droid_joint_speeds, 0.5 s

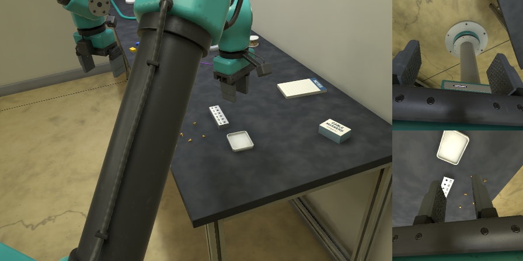R joints -17 40 94 -24 54 -40, 658 -133 176, 0 0 -100, -95 30 0, 38. L joints -13 27 106 -24 55 28, 587 220 230, 0 0 -100, 0 -100 0, 94. Camera -32 -419 605, 69 42 -59, 45 -89 -10

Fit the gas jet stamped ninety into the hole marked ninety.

[-0.18, 0.29, 0.06, -0.08, -0.27, -1.24, 0.59, 0.00, 0.00, 0.00, 0.00, 0.00, 0.00, 0.00]
